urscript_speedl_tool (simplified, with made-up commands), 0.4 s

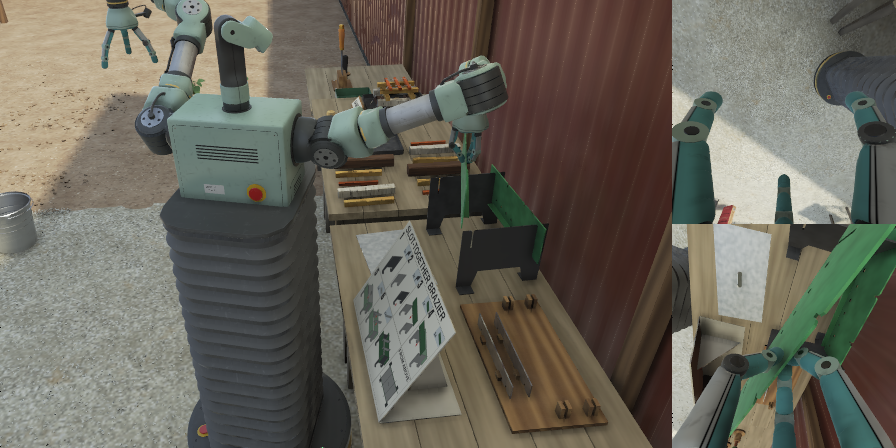R 350 722 1417, 0 100 -1, 99 0 -15, 0, tips 0 -8 146, 4 4 146, -6 4 145. L -638 522 1728, 0 100 0, 98 0 -19, 142, tips 0 82 147, 71 -41 147, -71 -41 147. Base. Camera 1075, -1 55 83, 100 2 0

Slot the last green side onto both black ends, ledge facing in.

right: speedl(in_tool([0.049, -0.006, 0.078, -0.01, 0.01, -0.39]), a=5)
right: rq_move(199)
right: set_thumb([0.000, 0.000, 0.000])
right: set_index([0.000, 0.000, 0.000])
right: set_middle([0.000, 0.000, 0.000])
left: speedl(in_tool([0.001, 0.000, 0.000, 0.00, 0.00, 0.00]), a=5)
left: rq_move(0)
left: set_thumb([0.000, 0.000, 0.000])
left: set_index([0.000, 0.000, 0.000])
left: set_middle([0.000, 0.000, 0.000])
set_base([0.000, 0.000, 0.000])
